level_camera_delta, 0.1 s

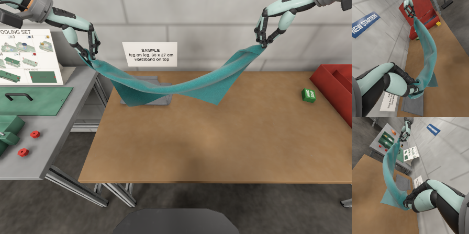R 223 192 394, 0 100 3, -82 -2 57, 0, tips 12 38 104, 17 37 103, 3 44 105. L -226 222 390, 0 100 0, -82 0 -57, 0, tips 13 -31 105, 18 -41 105, 3 -42 103. Base. Head 0 49. Camera 1466, 0 78 63, 100 0 0

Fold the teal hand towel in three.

R486480504506500500500t508535476i498482488m501486493 L510532500500502500501t506459474i496528483m501510494 B500500500 E501500
